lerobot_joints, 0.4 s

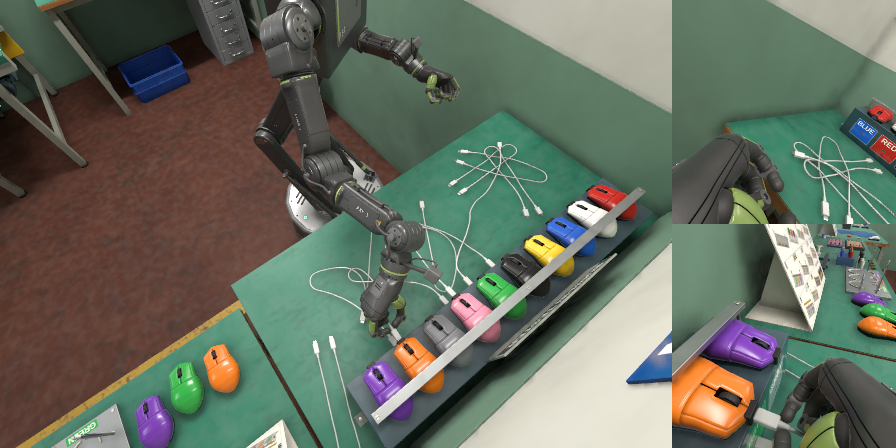R joints 29 31 18 69 -24 -81 103, 484 -671 96, 44 -28 -85, -53 -85 0, 0, tips 18 35 107, 19 57 108, 7 43 74, -10 40 66, -21 39 59. L joints -18 16 -24 128 -15 -40 95, 402 72 95, 50 -72 -47, -82 -57 0, 10, tips 17 -29 106, 17 -65 108, 6 -43 74, -10 -40 66, -21 -39 59. Torso joints 459. Base. Camera 468 -837 855, -24 42 -87, 91 41 -5
{"right_j1.pos": 29.3, "right_j2.pos": 30.6, "right_j3.pos": 17.8, "right_j4.pos": 68.5, "right_j5.pos": -23.8, "right_j6.pos": -81.1, "right_j7.pos": 103.3, "right_grip.pos": 0, "right_thumb_x.pos": 17.6, "right_thumb_y.pos": 35.5, "right_thumb_z.pos": 106.6, "right_index_x.pos": 18.7, "right_index_y.pos": 57.0, "right_index_z.pos": 108.2, "right_middle_x.pos": 6.6, "right_middle_y.pos": 43.2, "right_middle_z.pos": 73.8, "right_ring_x.pos": -9.6, "right_ring_y.pos": 40.4, "right_ring_z.pos": 66.3, "right_little_x.pos": -21.2, "right_little_y.pos": 38.8, "right_little_z.pos": 59.3, "left_j1.pos": -18.0, "left_j2.pos": 16.3, "left_j3.pos": -23.7, "left_j4.pos": 128.1, "left_j5.pos": -14.6, "left_j6.pos": -39.7, "left_j7.pos": 95.0, "left_grip.pos": 10, "left_thumb_x.pos": 17.5, "left_thumb_y.pos": -29.4, "left_thumb_z.pos": 106.4, "left_index_x.pos": 17.4, "left_index_y.pos": -64.9, "left_index_z.pos": 108.0, "left_middle_x.pos": 6.3, "left_middle_y.pos": -43.4, "left_middle_z.pos": 74.0, "left_ring_x.pos": -9.8, "left_ring_y.pos": -40.2, "left_ring_z.pos": 66.2, "left_little_x.pos": -21.4, "left_little_y.pos": -39.0, "left_little_z.pos": 59.4, "t1.pos": 458.7, "forward.pos": 0.0, "left.pos": 0.0, "turn_left.pos": 0.0}

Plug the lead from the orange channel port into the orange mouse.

{"right_j1.pos": 29.3, "right_j2.pos": 30.6, "right_j3.pos": 17.8, "right_j4.pos": 68.4, "right_j5.pos": -23.8, "right_j6.pos": -81.0, "right_j7.pos": 103.3, "right_grip.pos": 0, "right_thumb_x.pos": 18.5, "right_thumb_y.pos": 46.3, "right_thumb_z.pos": 100.3, "right_index_x.pos": 20.6, "right_index_y.pos": 43.5, "right_index_z.pos": 101.0, "right_middle_x.pos": 6.6, "right_middle_y.pos": 43.2, "right_middle_z.pos": 71.3, "right_ring_x.pos": -9.6, "right_ring_y.pos": 40.4, "right_ring_z.pos": 63.3, "right_little_x.pos": -20.7, "right_little_y.pos": 39.3, "right_little_z.pos": 56.8, "left_j1.pos": -18.0, "left_j2.pos": 16.3, "left_j3.pos": -23.8, "left_j4.pos": 128.0, "left_j5.pos": -14.6, "left_j6.pos": -39.8, "left_j7.pos": 95.0, "left_grip.pos": 10, "left_thumb_x.pos": 17.4, "left_thumb_y.pos": -28.6, "left_thumb_z.pos": 106.5, "left_index_x.pos": 17.5, "left_index_y.pos": -65.2, "left_index_z.pos": 107.8, "left_middle_x.pos": 6.3, "left_middle_y.pos": -43.6, "left_middle_z.pos": 74.0, "left_ring_x.pos": -9.8, "left_ring_y.pos": -40.2, "left_ring_z.pos": 65.9, "left_little_x.pos": -20.8, "left_little_y.pos": -39.3, "left_little_z.pos": 58.8, "t1.pos": 458.7, "forward.pos": -0.1, "left.pos": 0.1, "turn_left.pos": 0.0}
